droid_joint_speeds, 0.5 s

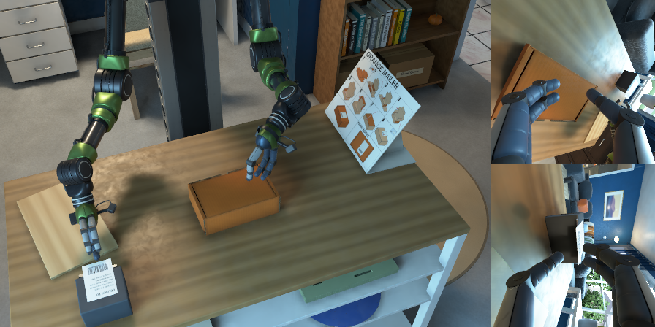R joints 30 24 62 22 -55 -38, 745 -480 75, 98 1 -21, 21 1 98, 29, tips 0 -23 145, 12 23 146, -12 23 147. L joints -7 24 82 58 -60 122, 702 1 161, 28 -45 -85, 45 -72 53, 40, tips 0 29 146, 12 -28 147, -12 -28 147. Torso joints 637. Base. Camera 1705 -360 1241, -68 22 -70, 33 94 -2

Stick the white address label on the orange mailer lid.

[-0.06, 0.23, -0.39, 0.01, 0.16, 0.00, 0.88, 0.000, 0.018, -0.005, 0.000, -0.012, -0.003, 0.000, -0.015, -0.003, 0.00, 0.00, 0.00, 0.00, 0.00, 0.00, 0.68, 0.000, 0.000, 0.000, 0.000, 0.000, 0.000, 0.000, 0.000, 0.000, 0.000, 0.000, 0.000, 0.000]
